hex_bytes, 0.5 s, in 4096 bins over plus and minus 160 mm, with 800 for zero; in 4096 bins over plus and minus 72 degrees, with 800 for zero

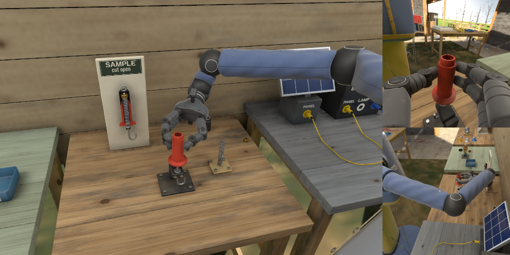R -20 490 648, -26 21 -94, -97 -4 25, 27, tips 0 -25 176, 15 25 178, -15 24 178. Base. Camera 678, 2 56 83, 100 -3 0

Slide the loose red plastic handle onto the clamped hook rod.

64E7F085F800800800EB5800800800800800800800800800800800800
